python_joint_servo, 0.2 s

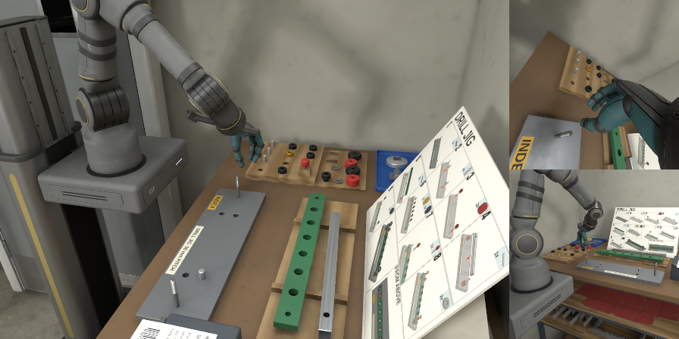R joints 35 9 18 123 46 51 -109, 414 5 107, 0 1 -100, 48 88 1, 23, tips 12 22 105, 20 57 105, 6 57 105. Torso joints 519. Base. Camera 666 -793 534, -25 84 -48, 96 26 -4
arm.servo_j([0.605, 0.163, 0.320, 2.139, 0.806, 0.886, -1.904])
arm.gripper.move(0.023)
arm.move_thumb(0.012, 0.022, 0.105)
arm.move_index(0.020, 0.057, 0.105)
arm.move_middle(0.006, 0.057, 0.105)
torso.move(0.519)
base.move(0.000, 0.000, 0.000)

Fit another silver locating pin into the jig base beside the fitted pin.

arm.servo_j([0.481, 0.170, 0.415, 2.119, 0.786, 0.865, -1.848])
arm.move_thumb(0.012, 0.021, 0.105)
arm.move_index(0.020, 0.057, 0.106)
